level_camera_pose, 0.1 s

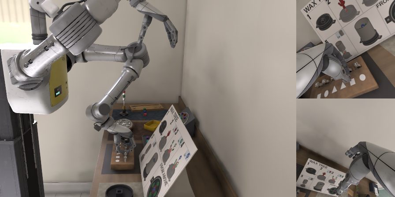R 31 110 1001, 0 100 0, 100 0 -6, 104, tips 9 -10 133, 25 112 135, 7 113 135, -11 113 131. L -88 616 1095, 10 99 -5, -99 9 -13, 0, tips 18 -39 123, 19 -62 124, 7 -47 76, -11 -43 68. Base. Camera 1468, 1 31 95, 100 -2 0
R508528500500600500600500494104t500500500i500500500m500500500r500500500 L478654524510599495401509487000t500500500i500500500m500500500r500500500 B500500500

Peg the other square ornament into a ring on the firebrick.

L478651524510599495401509487002t500501500i500497500m500500501r500500501
